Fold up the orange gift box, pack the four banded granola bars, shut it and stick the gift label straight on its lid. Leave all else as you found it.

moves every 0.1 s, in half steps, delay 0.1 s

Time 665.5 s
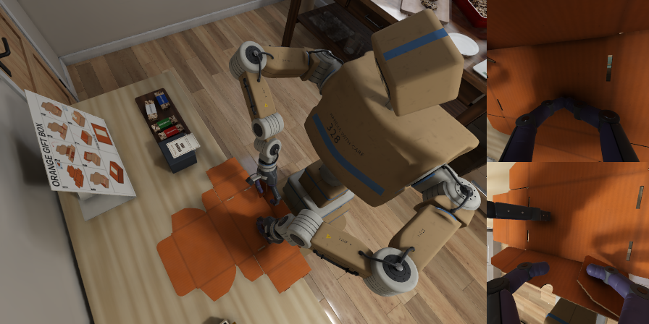C561 R532718331510590458446541574050t500467632i500533632e508628405 L528728302476595519548529417000t500502641i500491644e590648263

R502498499
hold
R488496503501500502500
R466492512500502508500
R453476518501502510500 Lt500497499i500518492
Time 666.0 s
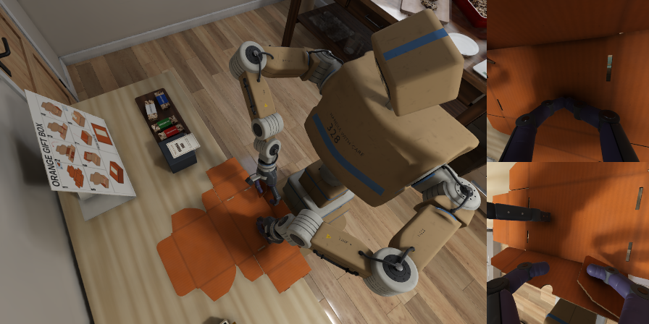C561 R530718331509590458446540574050t500467632i500534632e508627407 L528728302476595519548529417000t500502641i500491644e590648263

R459454516498500507500 Lt500503502i500509497
R470428511495498504500i500499500 L506504500t500511504i500499501
R481410507494498500500e509452545 L503478503t500513505i500495502e494480508
R468416505491498496500t500496505i500504506e505464548 L512460513t500506504i500501500e497470505
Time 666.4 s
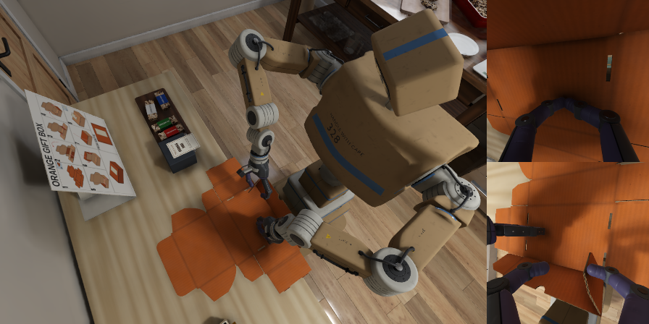C561 R521707334505589456444539573050t500467632i500533632e508619416 L528728303477595519548528417000t500505642i500490645e589646264

R441446506491498496500 L529458527t500492498i500513495
R415478510491498496500t500497504i500504505 L544472537t500482492i500524487
R403500509490498495500 L553490539t500499500i500501500
R398512508491498496500 L553502539t500494498i500510496
